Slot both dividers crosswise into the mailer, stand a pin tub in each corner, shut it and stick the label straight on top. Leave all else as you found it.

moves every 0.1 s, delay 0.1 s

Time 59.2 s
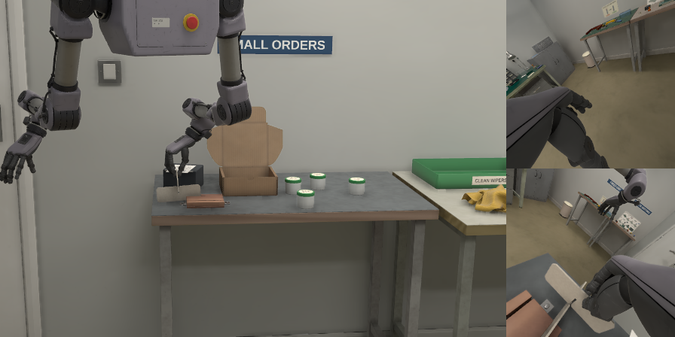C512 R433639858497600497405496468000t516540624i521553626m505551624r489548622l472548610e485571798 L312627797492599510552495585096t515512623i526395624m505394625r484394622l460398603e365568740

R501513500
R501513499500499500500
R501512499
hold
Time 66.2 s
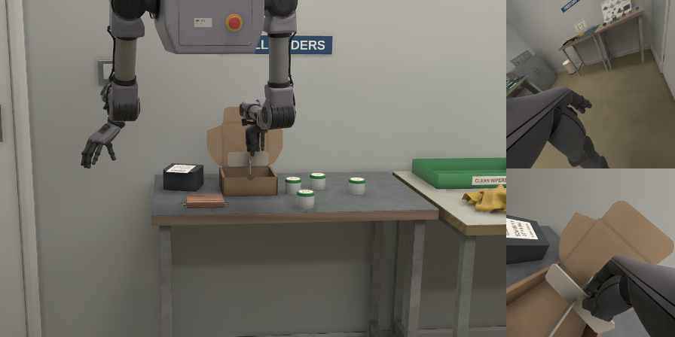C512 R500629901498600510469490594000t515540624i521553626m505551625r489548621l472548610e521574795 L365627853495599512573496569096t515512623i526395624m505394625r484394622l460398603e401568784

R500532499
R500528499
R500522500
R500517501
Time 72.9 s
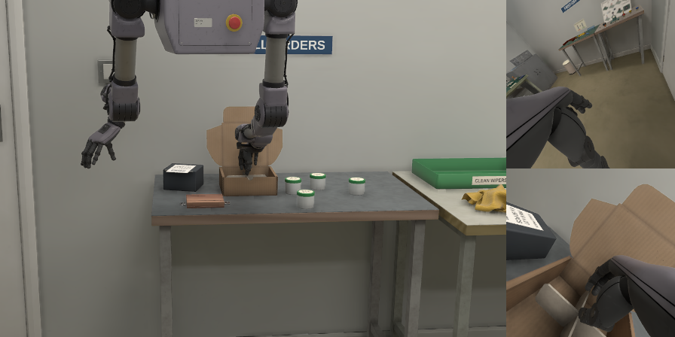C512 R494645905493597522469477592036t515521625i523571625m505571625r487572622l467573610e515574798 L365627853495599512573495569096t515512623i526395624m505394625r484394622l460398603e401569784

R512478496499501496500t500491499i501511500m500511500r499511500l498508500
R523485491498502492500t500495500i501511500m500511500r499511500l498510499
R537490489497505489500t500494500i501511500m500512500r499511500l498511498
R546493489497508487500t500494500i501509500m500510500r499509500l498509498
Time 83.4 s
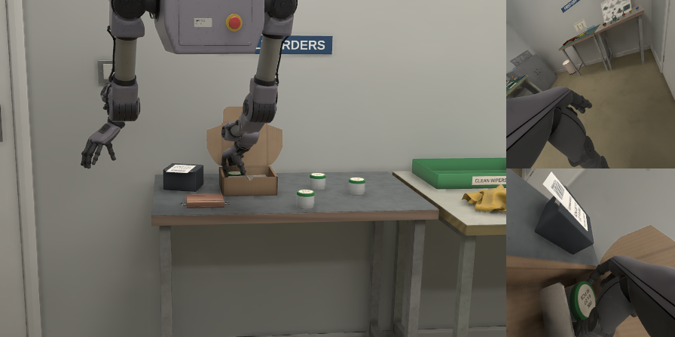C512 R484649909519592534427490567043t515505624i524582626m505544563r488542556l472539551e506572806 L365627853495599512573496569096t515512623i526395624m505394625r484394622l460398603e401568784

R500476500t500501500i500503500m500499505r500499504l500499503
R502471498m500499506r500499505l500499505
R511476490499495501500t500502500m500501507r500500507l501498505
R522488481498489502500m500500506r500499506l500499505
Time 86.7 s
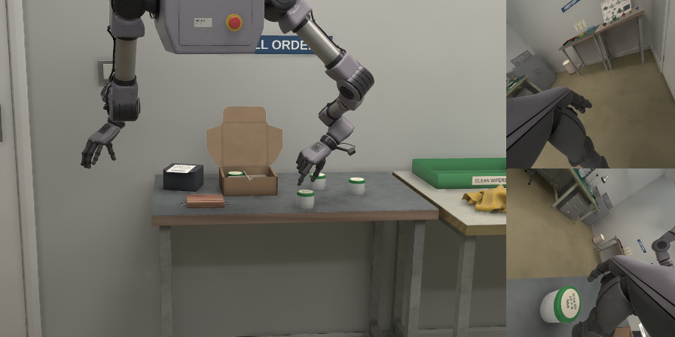C512 R548641843465592518435490425051t515502624i525591626m505543574r489540566l473537559e578550791 L365627853495599512573496569096t515512623i526395624m505394625r484394622l460398603e401568784

R500518500
R500513500
R500507500
R500502500
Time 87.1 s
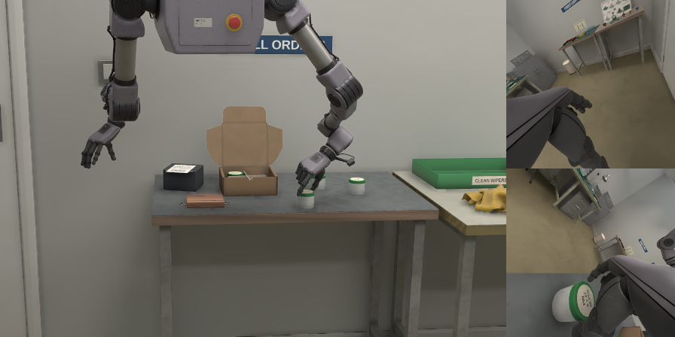C512 R548649843465592518435490425051t515502624i525591626m505543574r489540566l473537559e571556793 L365626853495599512573496569096t515512623i526395624m505394625r484394622l460398603e401568784

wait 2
Rt501501500i500499500
Rt501504500i500496500
Rt500504500
Rt500504500i500496500
Rt500504500i500496500
Rt500504500i500496500
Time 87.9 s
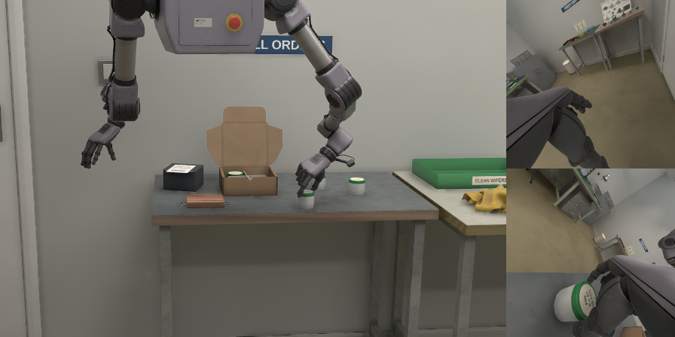C512 R548650843466592518435491425043t515507624i524586626m505543574r489540566l473537559e571557793 L365627853495599512573496569096t515512623i526395624m505394625r484394622l460398603e401568784

Rt500504500i500496500
Ri500496500
Rt500498500i500495500
Rt500499500i500500499
Rt500505500i500495500r500500499
Rt500511500i499490499m500500497r500500497l500500498
Rt501515499i499486499
Rm500500497r500500497l500500497
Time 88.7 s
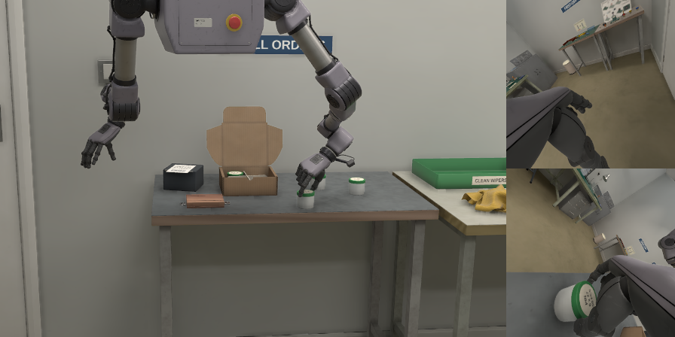C512 R548650843466592518435491425039t515509624i524582626m505543573r489540565l473537559e571557793 L365627853495599512573496569096t515512623i526395624m505394625r484394622l460398603e401568784

R500499500t502515499i499485498m500500497r500500497
R500494500m500500497l500500498
R500488500m500500497r500500497l500500498
R499480503499501499500m500500497r500501497l500500498
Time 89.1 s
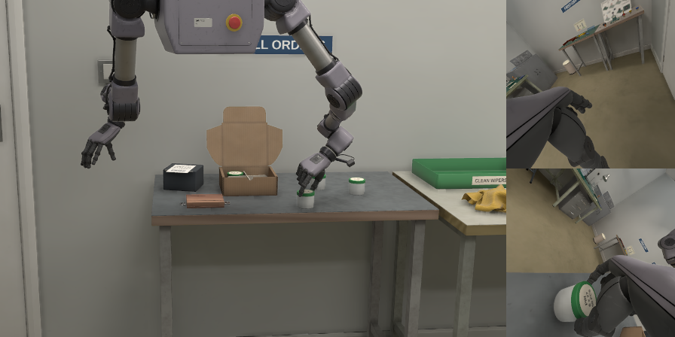C512 R548649843466592518435490425038t515510625i524581626m505543569r489540561l473537556e571556792 L365627853495599512573496569096t515512623i526395624m505394625r484394622l460398603e401568784

R497473505498503498500
R491472512496506497500m500500497r500501497l500501498
R485474521495511495500
R477476532495516494500
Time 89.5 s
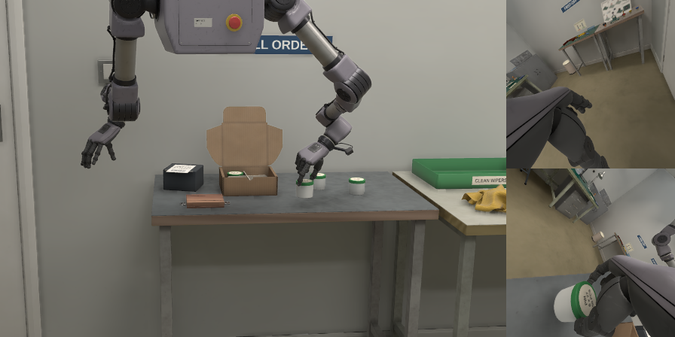C512 R546639845470594517431490429038t515510625i524581626m505543566r488541558l473538554e578550791 L365627853495599512573495569096t515512623i526395624m505394625r484394622l460398603e401568784

R473477537496520494500m500501498r500501499l500501498
R471478543498524495500
R472482544499525497500
R474485544500525500500
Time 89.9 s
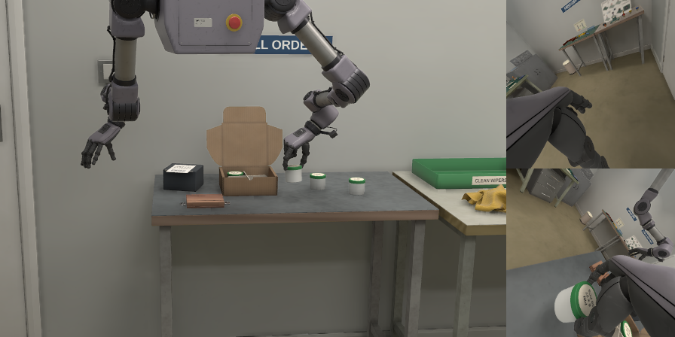C512 R535629861484597518412494453038t515510625i524581626m505544563r488542556l473539552e576552795 L365626853495599512573496569096t515512623i526395624m505394625r484394622l460398603e401568784

R475487546502525501500m500501499r500501500l500501499
R476489548504525502500
R477492548505526502500
R478496548505526502500
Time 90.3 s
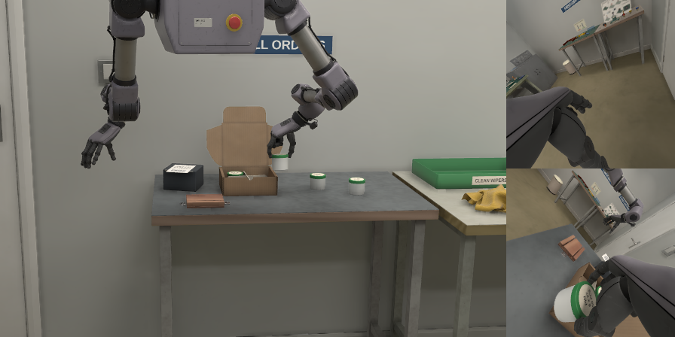C512 R523623884491596525400493493039t515510625i524581626m505545562r488543556l472540551e564560800 L365626853495599512573496569096t515512623i526395624m505394625r484394622l460398603e401568784

R478500549506525502500
R479504543506523501500
R480507536506520500500
R481508527505516499500
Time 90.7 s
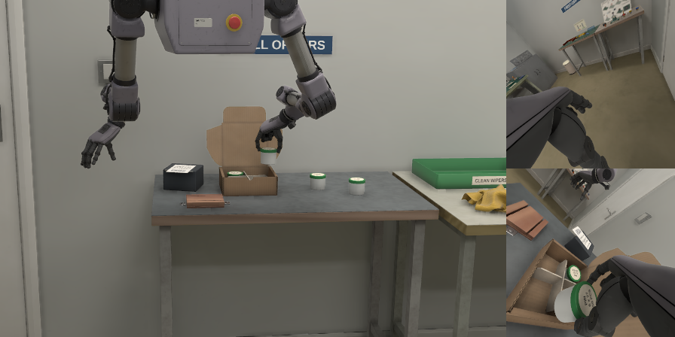C512 R515623903499594533404490525039t515510625i524581626m505545562r488543556l472540550e551566805 L365626853495599512573496569096t515512623i526395624m505394625r484394622l460398603e401568784

R482507520503512498500
R486506513502508497500
R489505509502505498500
R493502505501503499500
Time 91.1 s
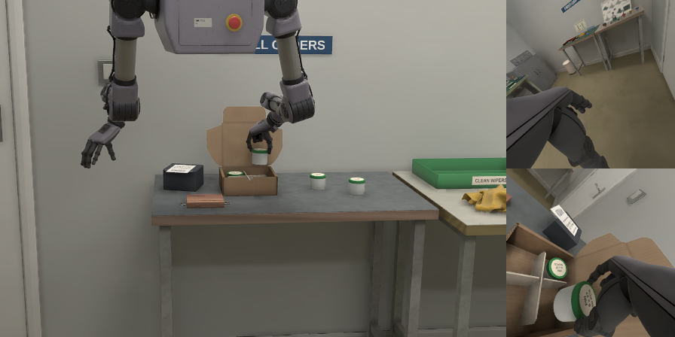C512 R507627913508593537410490543039t515510625i524581626m505545562r488543556l472540550e534571808 L365626853495599512573496569096t515512623i526395624m505394625r484394622l460398603e401568784

hold
hold
hold
R501505499
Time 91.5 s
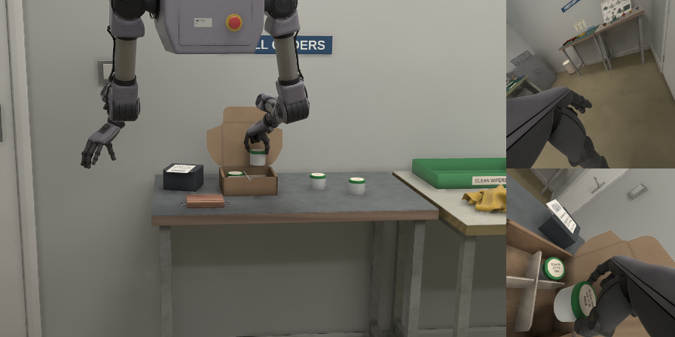C512 R506627914509592538411490545039t515510625i524581626m505545562r488543556l472540550e533571808 L365627853495599512573496569096t515512623i526395624m505394625r484394622l460398603e401568784

R502511500
R501519500
R500524500
R500527500
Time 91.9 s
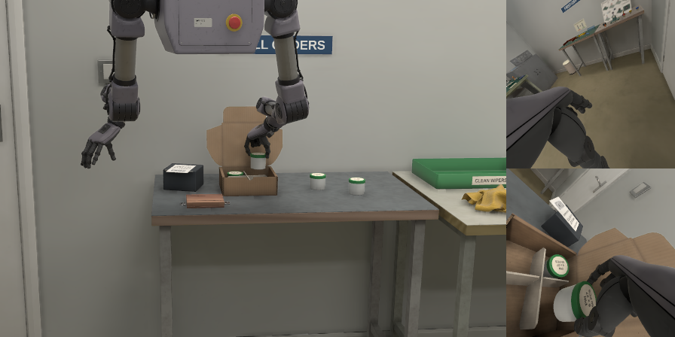C512 R506632914509592537411490545039t515510625i524581626m505545562r488543556l472540550e532571809 L365627853495599512573496569096t515512623i526395624m505394625r484394622l460398603e401568784

R500527500
R500523500
R500518500
R500514500
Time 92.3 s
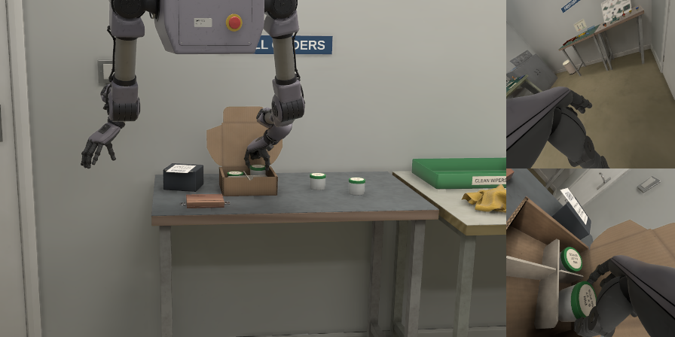C512 R506644914509592538411490545039t515510625i524581626m505545562r488543556l472540550e529570812 L365627853495599512573496569096t515512623i526395624m505394625r484394622l460398603e401568784

R500510500
R500505500
hold
hold
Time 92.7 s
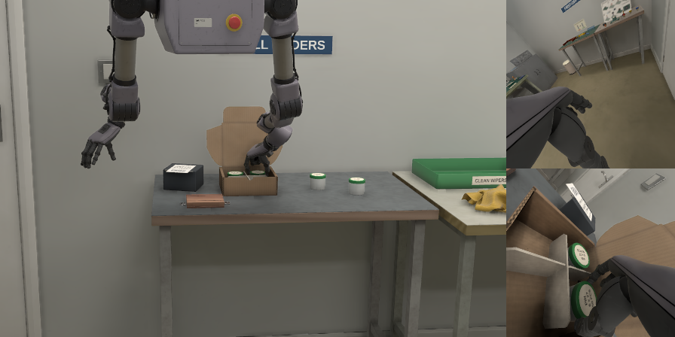C512 R506649914509592538411490545039t515510625i524581626m505545562r488543556l472540550e527570815 L365627853495599512573496569096t515512623i526395624m505394625r484394622l460398603e401568784

Rt501511499i499489499
Rt501504500i500496500
Rt500499500i500501500
hold
Rt500499500i500501500
Rt500499500
Rt500498500i500501500
R500494500i500501500
R500487500t500499500
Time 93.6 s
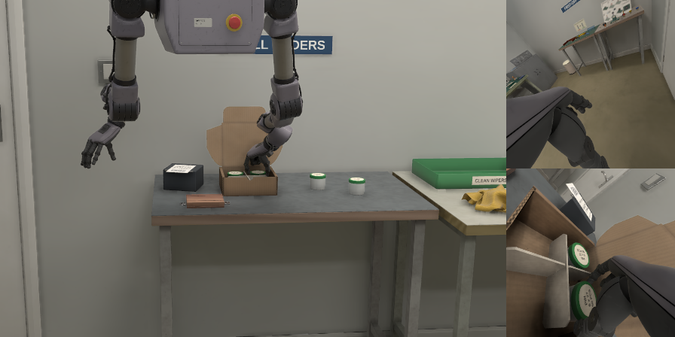C512 R506649914509592538411490545043t514507625i524583626m505545562r488543556l472540550e527570815 L365627853495599512573496569096t515512623i526395624m505394625r484394622l460398603e401568784

R501478500t500501500i500502500m500499504r500499503l500499503
R502471500m500499506r500498506l501498505
R511474499498504500500r500497507l501498507
R522483497496508499500i500501500m500500506r500498506
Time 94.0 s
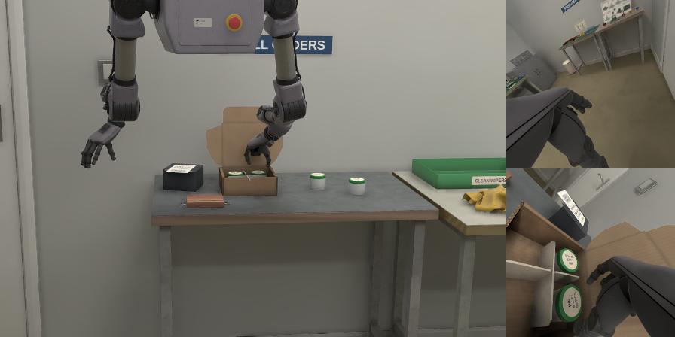C512 R507638914509592537412490546043t514507625i524585626m505544567r488541560l473538554e530571811 L365627853495599512573495569096t515512623i526395624m505394625r484394622l460398603e401568784

R535489495495512499500m500500506r500499504l500500504
R545491494494517499500l500500502
R552494494494520499500m500499503r500500502
R554496494495522500500
